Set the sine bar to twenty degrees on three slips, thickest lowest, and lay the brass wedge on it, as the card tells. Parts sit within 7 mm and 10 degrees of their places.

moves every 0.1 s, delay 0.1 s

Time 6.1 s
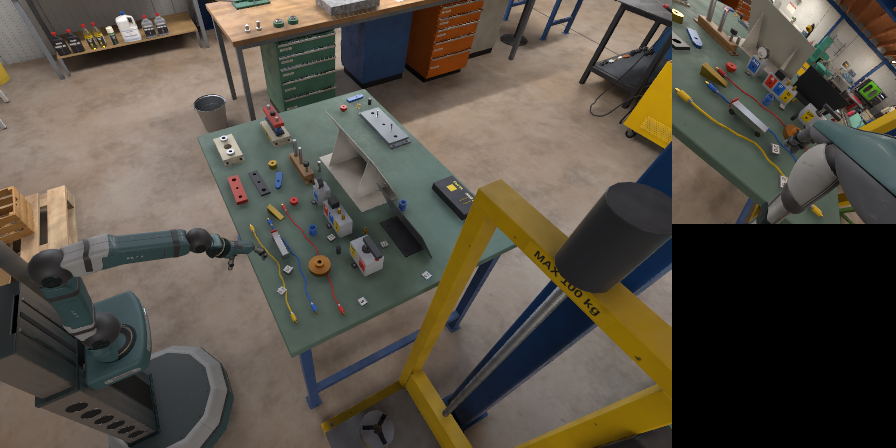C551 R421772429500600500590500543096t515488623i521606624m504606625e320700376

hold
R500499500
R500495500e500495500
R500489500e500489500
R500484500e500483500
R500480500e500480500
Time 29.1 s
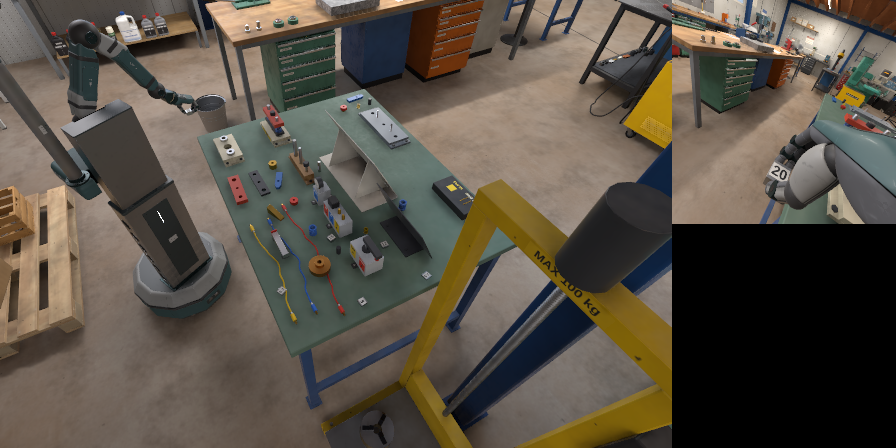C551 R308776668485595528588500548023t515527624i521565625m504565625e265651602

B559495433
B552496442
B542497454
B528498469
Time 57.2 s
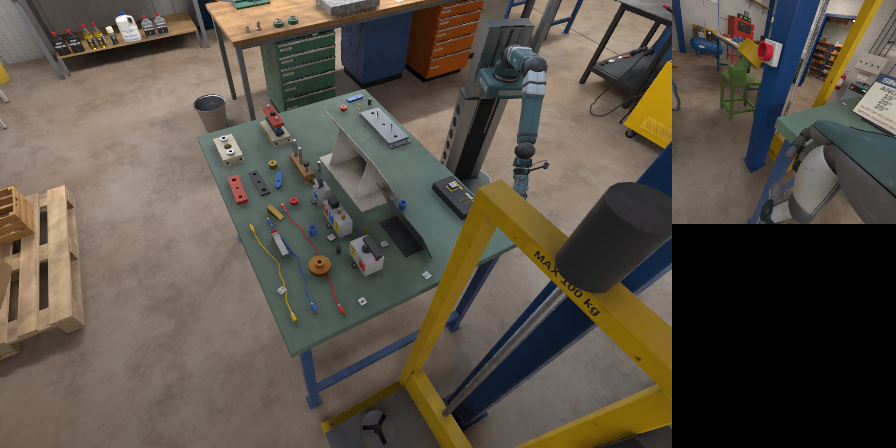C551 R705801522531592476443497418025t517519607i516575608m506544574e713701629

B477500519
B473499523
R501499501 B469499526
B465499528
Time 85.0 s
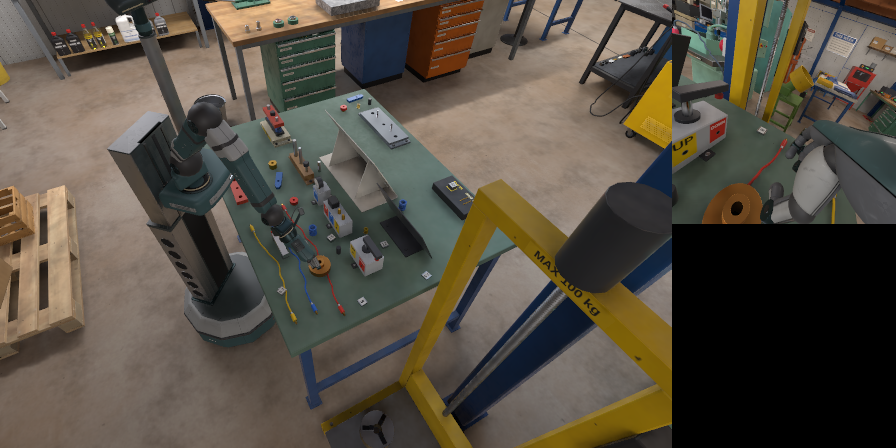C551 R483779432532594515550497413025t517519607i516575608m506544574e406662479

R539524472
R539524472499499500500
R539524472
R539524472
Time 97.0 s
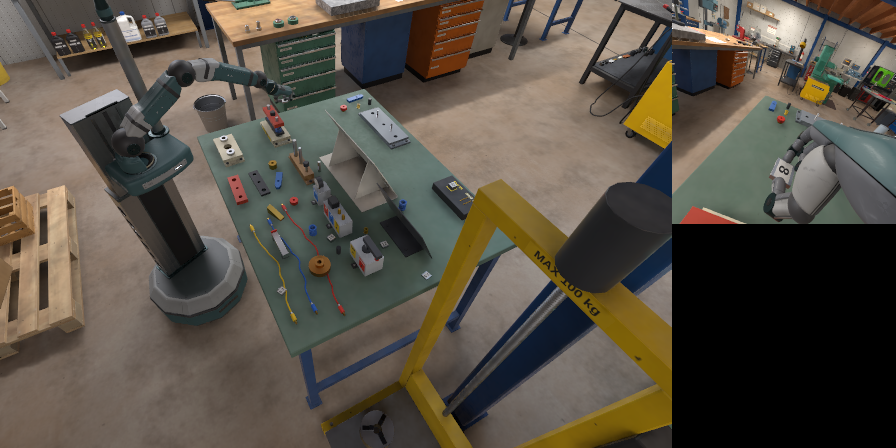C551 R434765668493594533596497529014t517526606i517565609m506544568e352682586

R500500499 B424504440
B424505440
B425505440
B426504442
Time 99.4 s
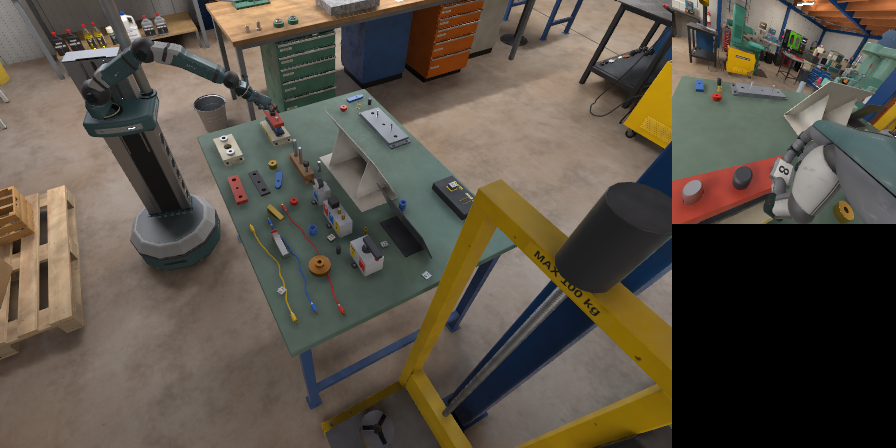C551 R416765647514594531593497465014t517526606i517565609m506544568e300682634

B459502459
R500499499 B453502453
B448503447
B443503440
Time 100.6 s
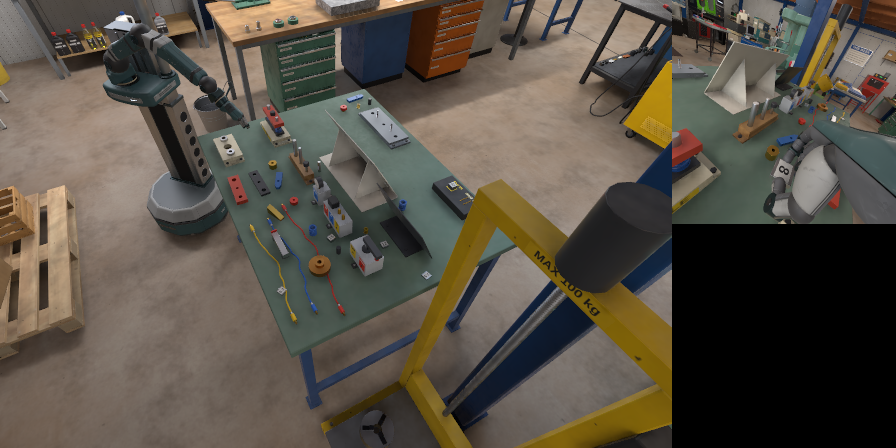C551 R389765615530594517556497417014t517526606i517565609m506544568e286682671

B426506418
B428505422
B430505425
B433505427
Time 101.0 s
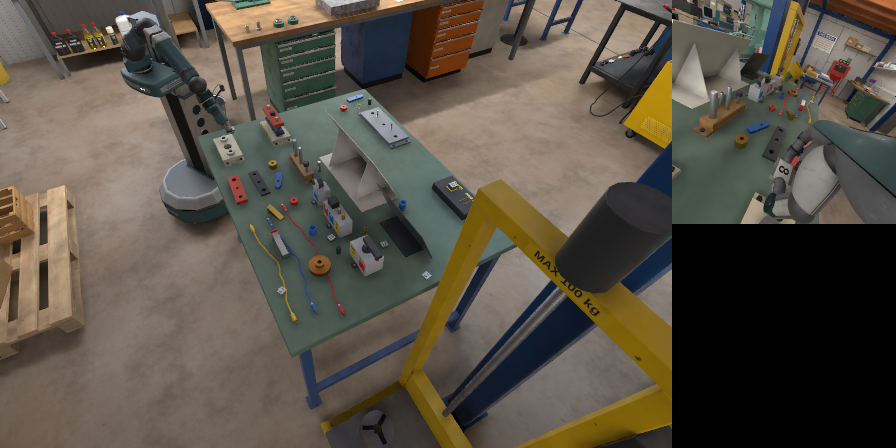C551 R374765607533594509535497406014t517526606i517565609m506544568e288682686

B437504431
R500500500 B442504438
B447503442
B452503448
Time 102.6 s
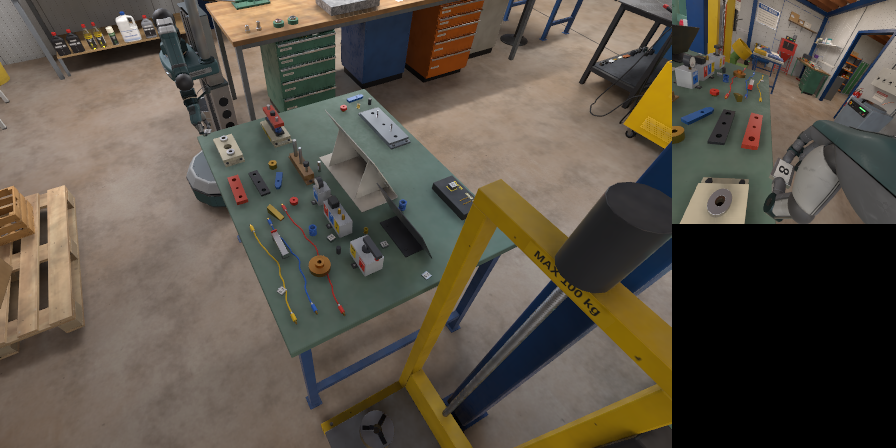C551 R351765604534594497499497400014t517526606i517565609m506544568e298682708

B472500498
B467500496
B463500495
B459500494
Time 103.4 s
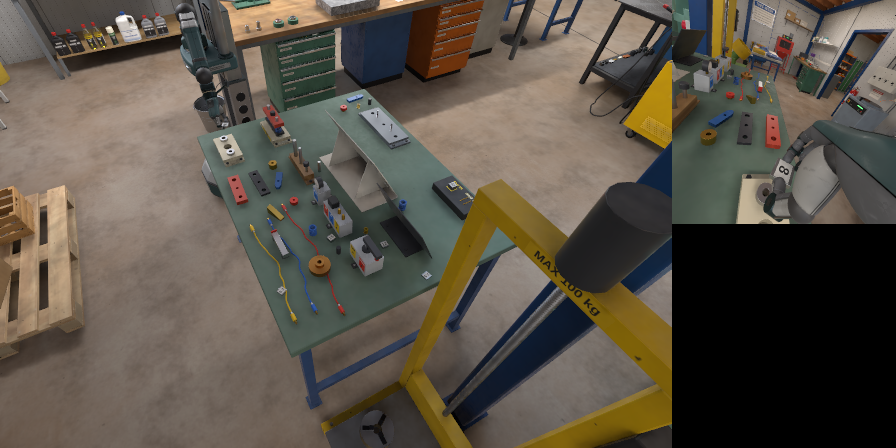C551 R372765619534594496494497400014t517526606i517565609m506544568e325682726

B440500488
B437500487
B435501486
B432501485
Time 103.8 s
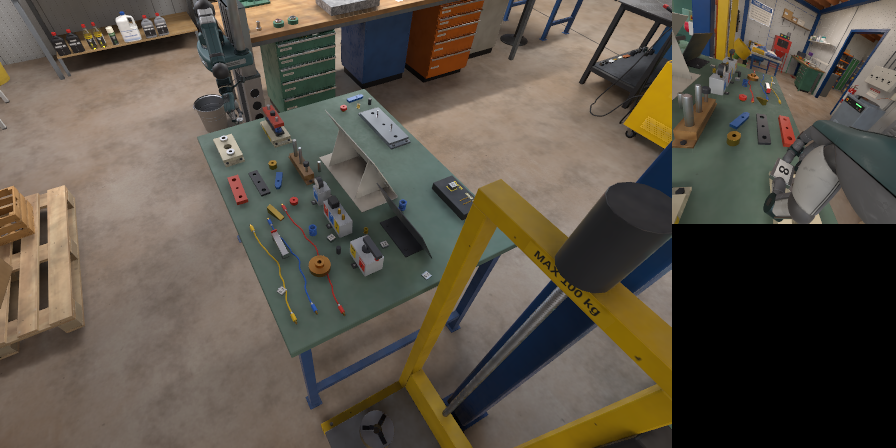C551 R387765628534594495491497400014t517526606i517565609m506544568e340682735

B429501485
B427501485
B426501484
B424501484
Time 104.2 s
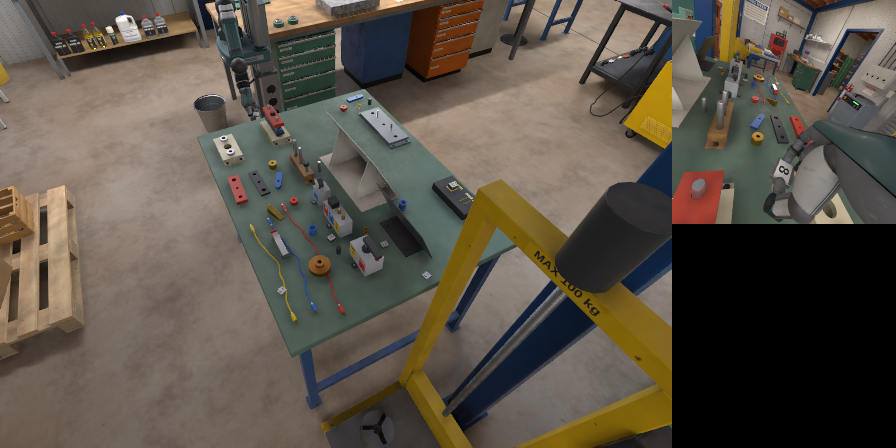C551 R407765641533594493486497401014t517526606i517565609m506544568e369682751

B423501483
B423501483
B422501483
Rt501501500i501496498 B422501483
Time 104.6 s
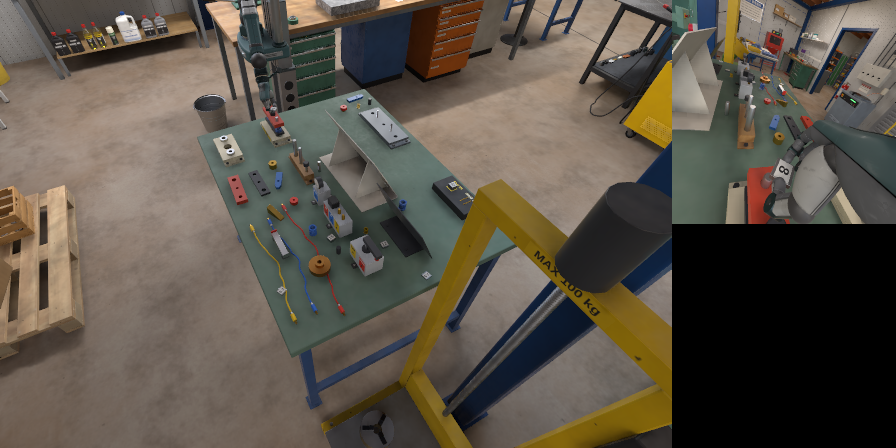C551 R425765650533594491482497402014t517526606i517565609m506544568e388682761

B422501482
B423501483
B423501483
B424501484
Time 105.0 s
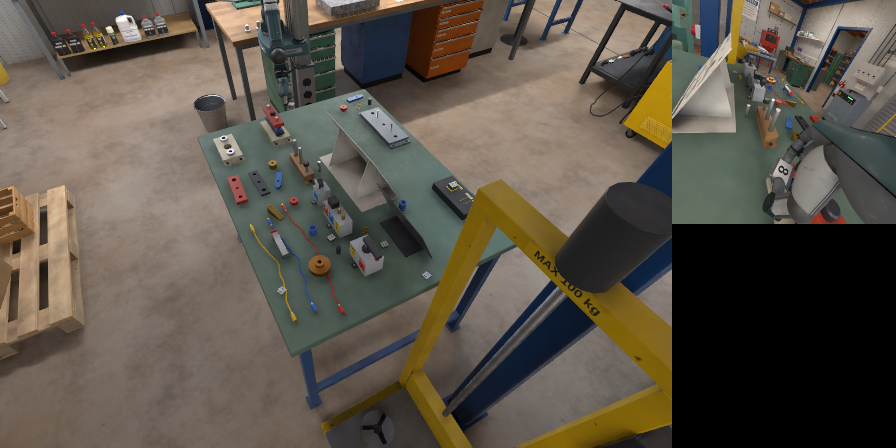C551 R449765661532594489476497403014t518525607i518564608m506544568e421682775

B425501484
B427501484
B429501484
B432501485
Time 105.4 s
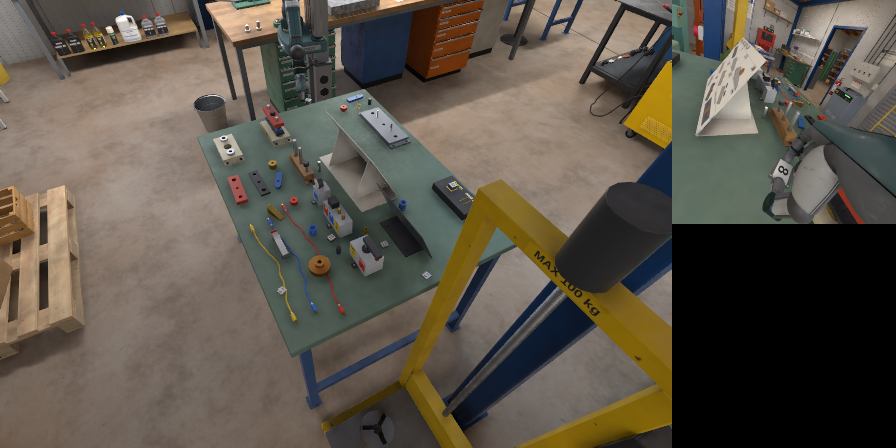C551 R467765669532594488472497404014t518525607i518564608m506544568e441682783

B435501486
B437501487
B440501488
B443501488
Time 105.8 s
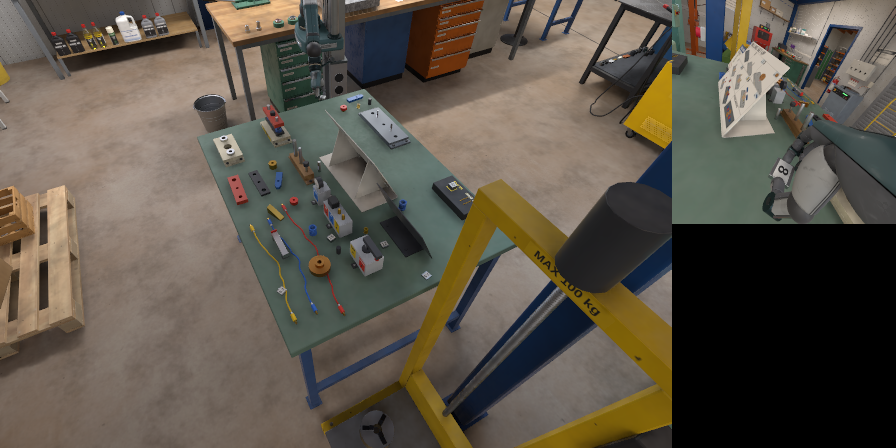C551 R487765676531594487468497405014t518525607i518564608m506544568e470682792

B447501489
B451501490
B455501491
B459501492
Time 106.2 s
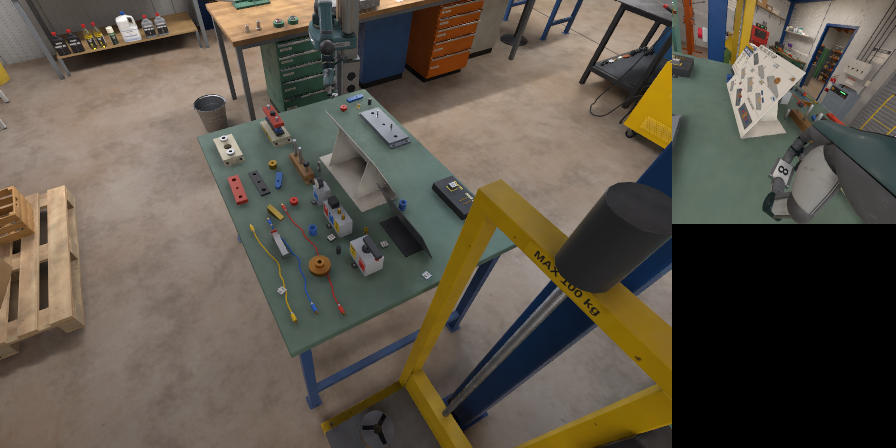C551 R500765681531594486465497406014t518525607i518564608m506544568e484682796

B463501493
B467500494
B472500496
B477500496
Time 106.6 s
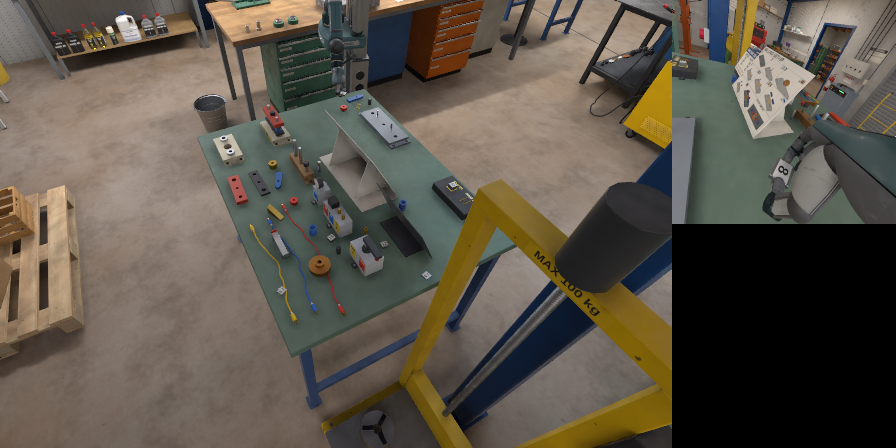C551 R512765684531594485463497407014t518525607i518564608m506544568e500682801

B482500496
B487500496
B492500497
B496500497
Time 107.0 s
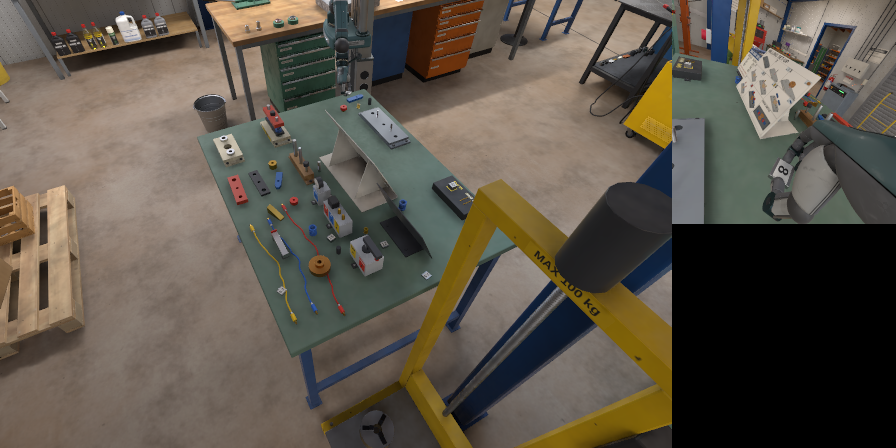C551 R516765685530594485463497407014t518525607i518564608m506544568e505682802

B497500496
B494500493
B488500490
B482501487
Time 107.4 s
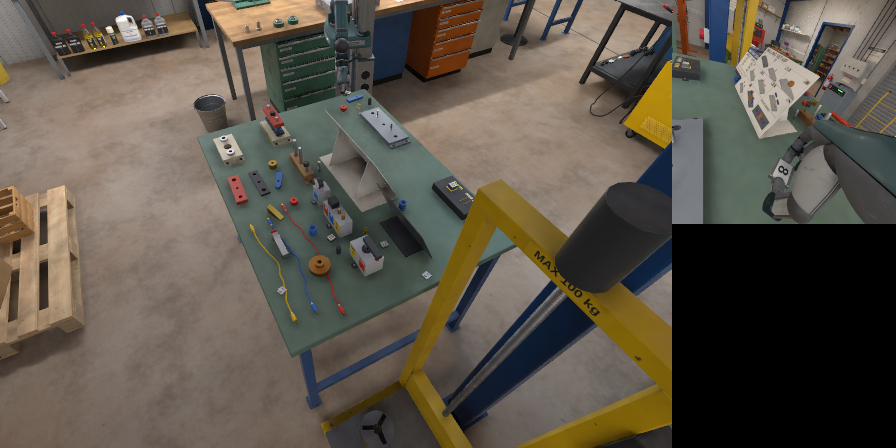C551 R515765686530594484461497408014t518525607i518564608m506544568e507682803

B477501483
Rt499501498i500497499 B472501481
B467501478
R500499500 B462501474
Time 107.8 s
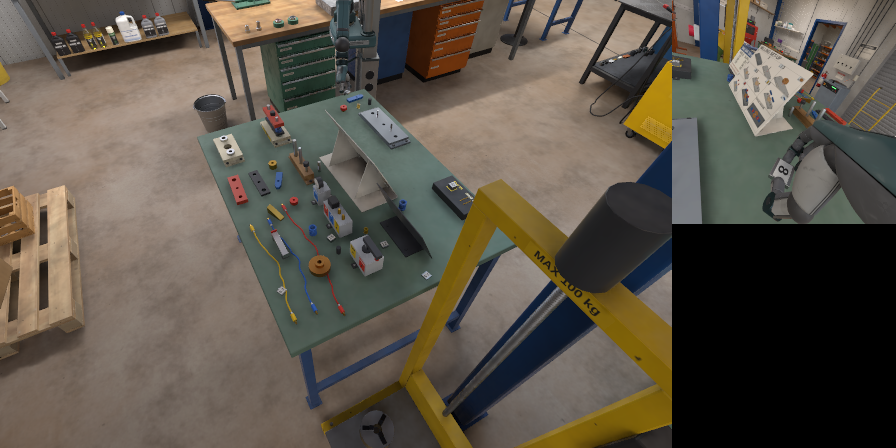C551 R515765688529594483455497411014t517525606i517564608m506544568e514682805

B458501469
B454502466
R499500501 B449502462
B445502459
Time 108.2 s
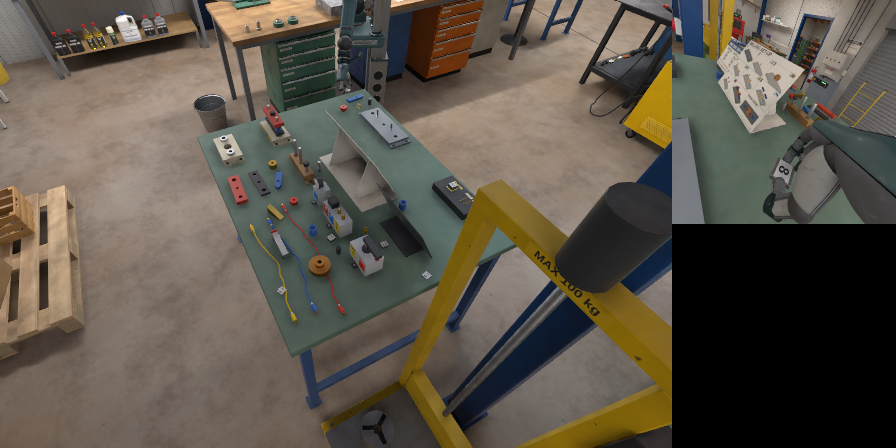C551 R514765691528594480448497415014t517525606i517564608m506544568e522682808

B441502456
B438503453
B435503451
B433503449
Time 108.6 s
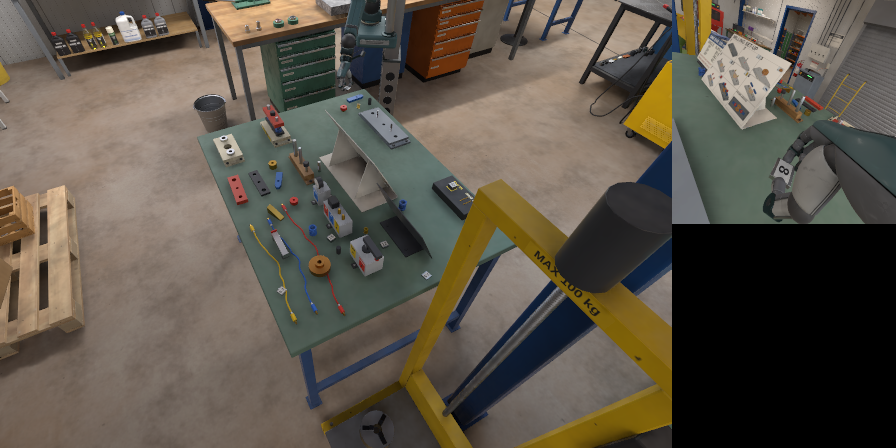C551 R515765697525594477437497423014t517525606i517564608m506544568e537682811

B430504447
B428504444
B426504444
B425504444
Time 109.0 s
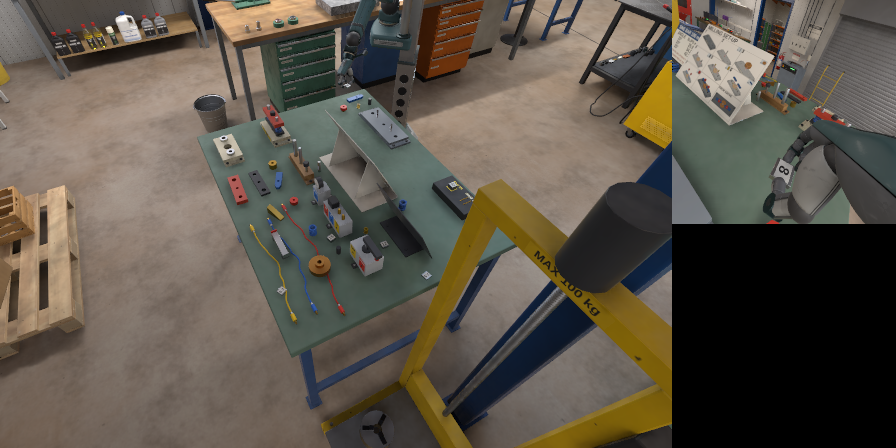C551 R515765703521594473425497434014t517525606i517564608m506544568e555682812

B423504443
B422504442
B423505441
B423505441
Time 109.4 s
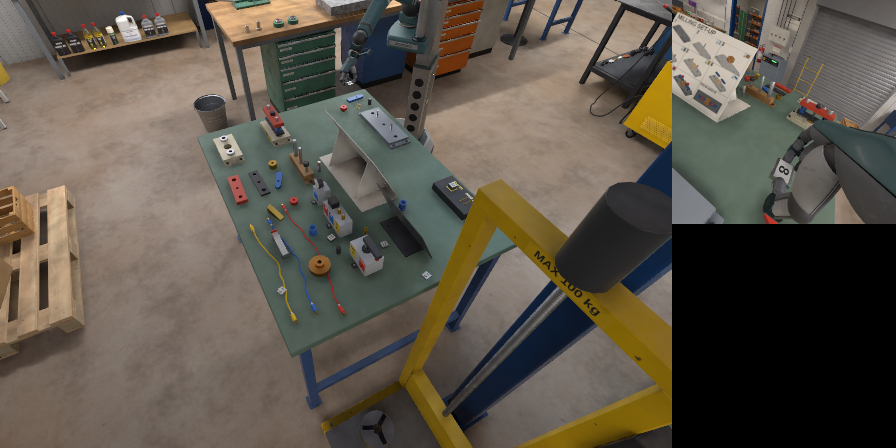C551 R518765709516594470415497447014t517525606i517564608m506544568e576682810

B424505443
B424504445
B425504446
B426504446
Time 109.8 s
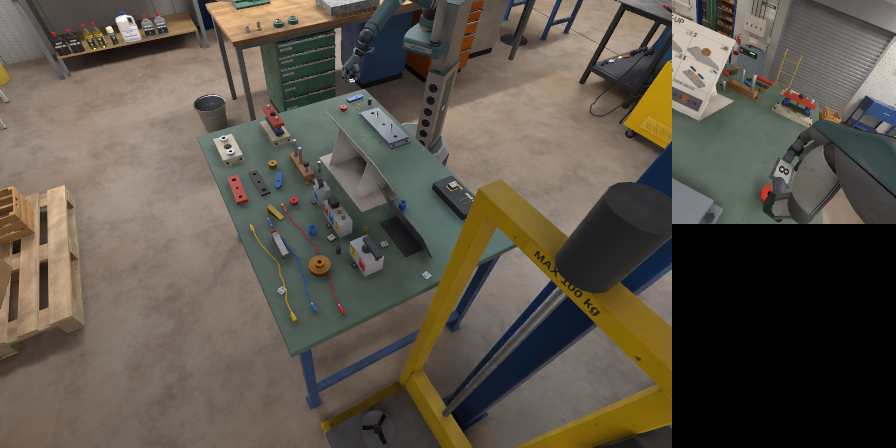C551 R522765715510594467407497465014t517525606i517564608m506544568e600682802

B429504447
B431504450
B434503453
B437503454
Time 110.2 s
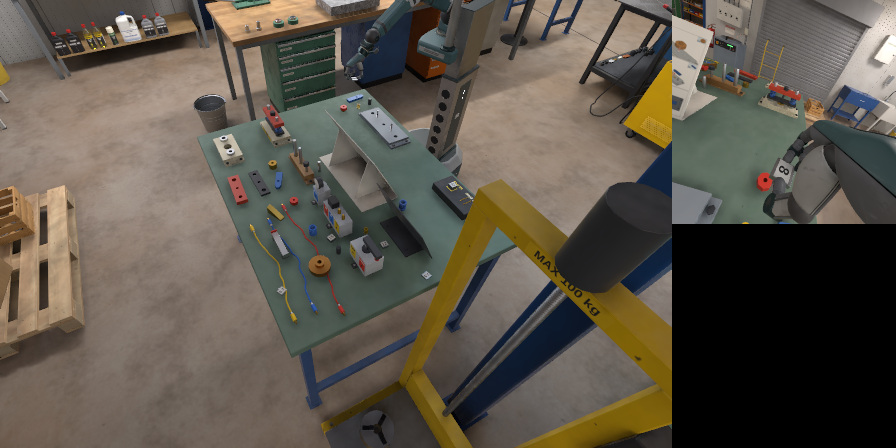C551 R525765720505594466402497478014t517525606i517564608m506544568e613682796

B440503456
B443503459
B447502464
B451502467
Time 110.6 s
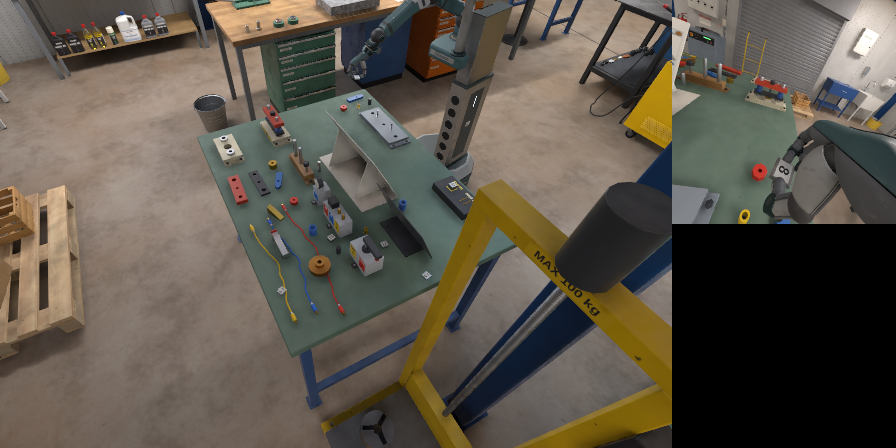C551 R529765724500594466400497492014t517525606i517564608m506544568e627682787

B456501469
B460501472
R500500500 B465501476
B469501480
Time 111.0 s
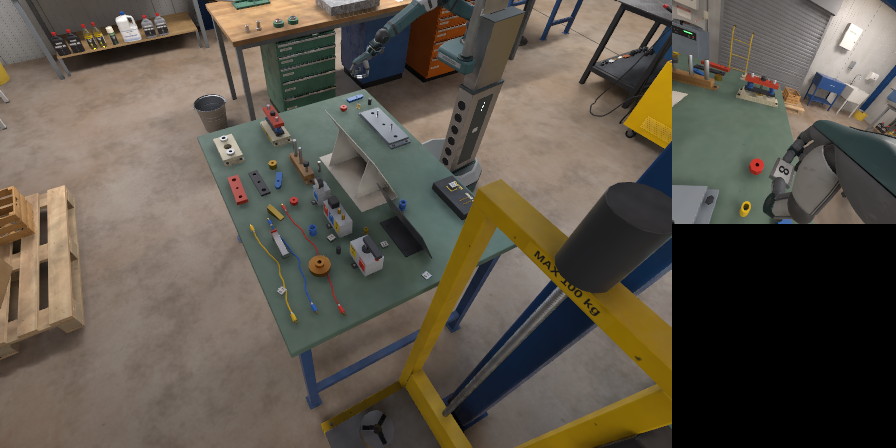C551 R532765726497594466400497502014t517525606i517564608m506544568e637682777

B474500484
R500499499 B480500488
B485500490
R500500501 B490500493
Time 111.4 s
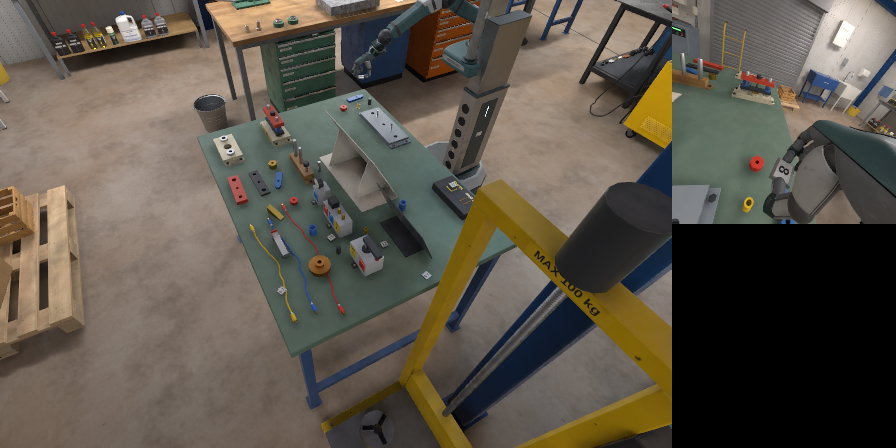C551 R534765725495594466400497506014t517525606i517564608m506544568e641682773

hold
hold
hold
hold
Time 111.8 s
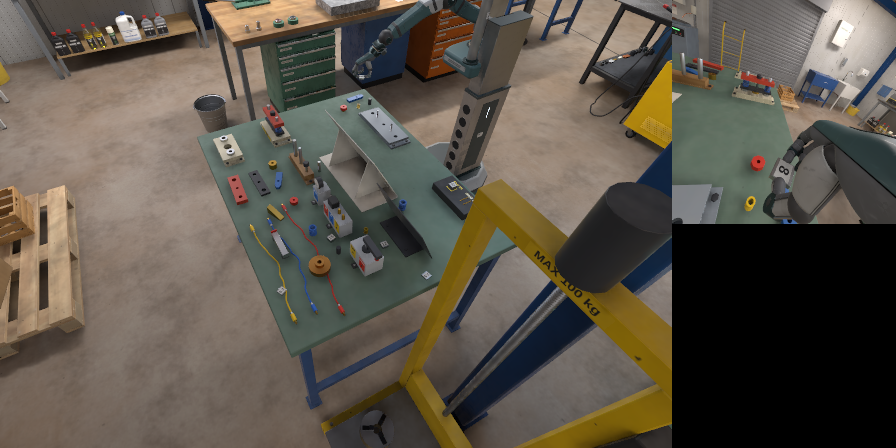C551 R535765725495594466400497506014t517525606i517564608m506544568e642682772

hold
hold
hold
hold
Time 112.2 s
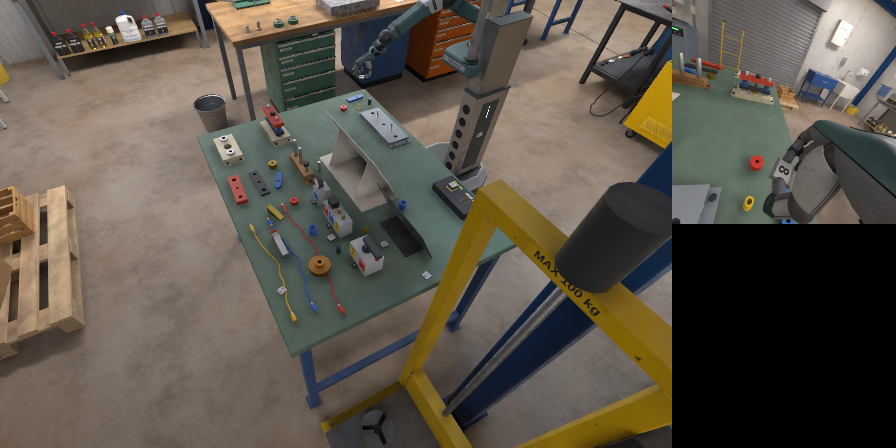C551 R534765725495594466400497507014t517525606i517564608m506544568e642682772

hold
R506507493501497500500
R511515484502495500500
R517522476503492500500
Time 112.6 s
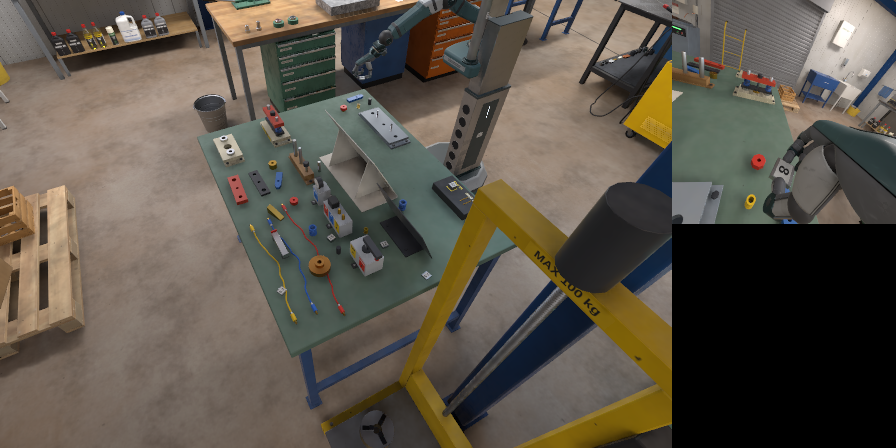C551 R536767724496594467400497504014t517525606i517564608m506544568e642682772

R519525472504490500500
R521528470504490500500
R520527472504490500500
R517521477503492501500
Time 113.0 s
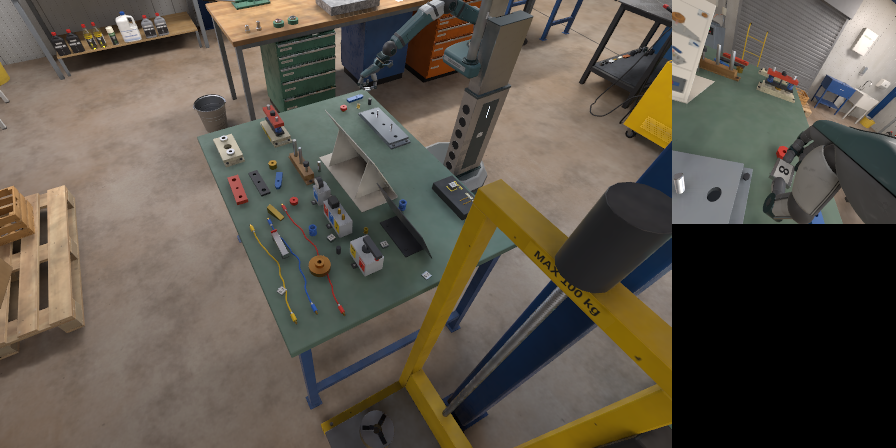C551 R544778712500596472400497491014t517525606i517564608m506544568e642686766

R512514483502494501500
R507507491
hold
hold
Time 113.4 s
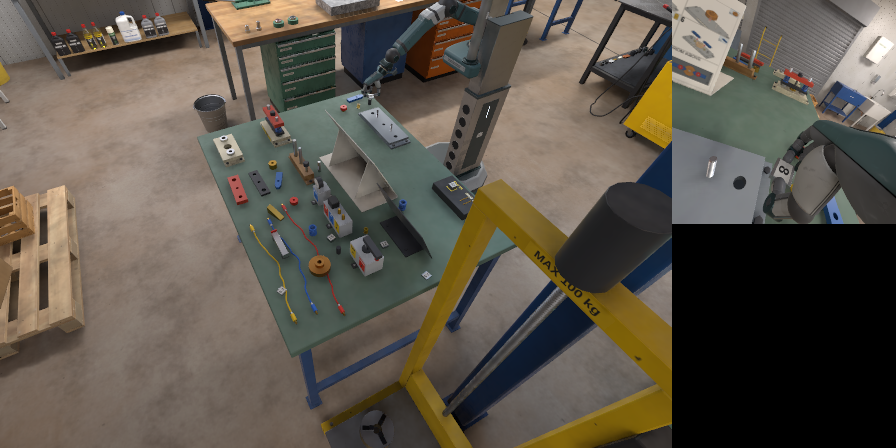C551 R548783707501597475401497484014t517525606i517564608m506544568e642688762

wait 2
B499500499
B493500494
B480500485
B466501475
